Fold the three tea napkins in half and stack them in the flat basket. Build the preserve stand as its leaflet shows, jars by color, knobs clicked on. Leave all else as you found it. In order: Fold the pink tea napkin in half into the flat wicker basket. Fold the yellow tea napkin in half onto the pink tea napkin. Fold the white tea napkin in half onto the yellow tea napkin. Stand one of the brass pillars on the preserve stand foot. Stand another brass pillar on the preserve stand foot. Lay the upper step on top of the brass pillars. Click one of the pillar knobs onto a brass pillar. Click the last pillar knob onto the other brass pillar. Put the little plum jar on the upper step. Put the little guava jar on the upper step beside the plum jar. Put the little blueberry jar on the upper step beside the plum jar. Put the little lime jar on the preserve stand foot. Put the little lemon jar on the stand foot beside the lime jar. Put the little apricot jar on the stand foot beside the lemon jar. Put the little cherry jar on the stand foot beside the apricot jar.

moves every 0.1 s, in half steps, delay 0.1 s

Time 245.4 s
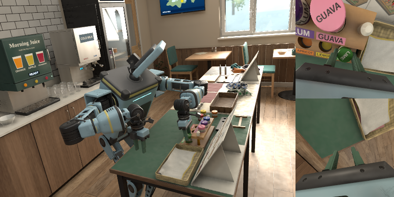C519 R472658515500600500574500432041e398612497 L542678567512599493453500412040e578622634

L500510500
L500508500
hold
L500502500
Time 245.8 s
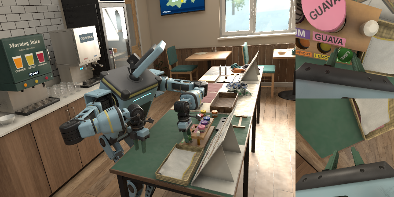C519 R472658515500600500574500432041e398612497 L543680567512599494453500412040e578623635

hold
hold
L500500500500500500512
hold
hold
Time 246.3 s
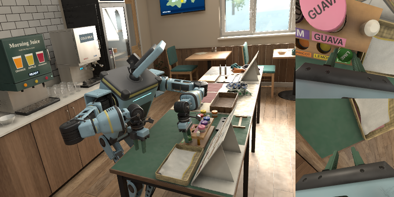C519 R472658515500600500574500432041e398612497 L543680567512599493453500412052e578623635

hold
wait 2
L498478500
L499456504e504472501
L504446518e510464513
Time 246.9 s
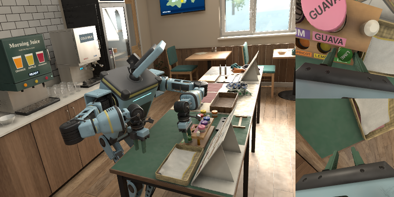C519 R472658515500600500574500432041e398612497 L542677567512599493453500412052e578621635

L513450535
L526468557
L537488576500500500503
L540500583
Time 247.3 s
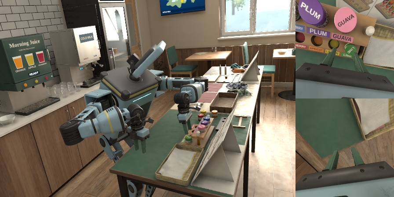C519 R472658515500600500574500432041e398612497 L546668576512599493453500412052e583617647

L542500585
L542500583e513494597
L540500583e508492600
L540500585e500494603
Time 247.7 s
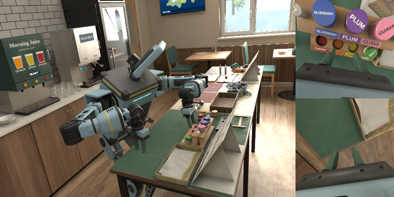C519 R472658515500600500574500432041e398612497 L556668595512599493453499412055e587616669

L542500585
L542498583
L540500583502500500503
L540500583
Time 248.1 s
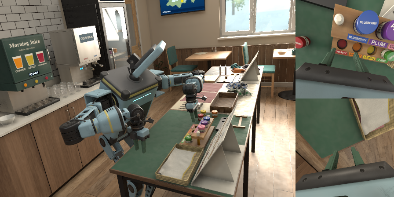C519 R472658515500600500574500432041e398612497 L565668614512599493453499412055e583616693

L542500585
L540500585
L540500585
L540500583500500500500
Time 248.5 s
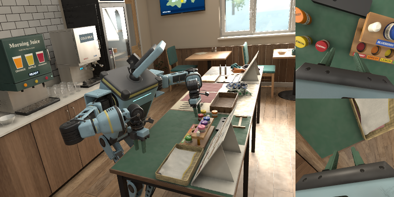C519 R472658515500600500574500432041e398612497 L573668633512599493453500412058e573615715

L540502583
L540502585
L538502584
L535504576e443498554
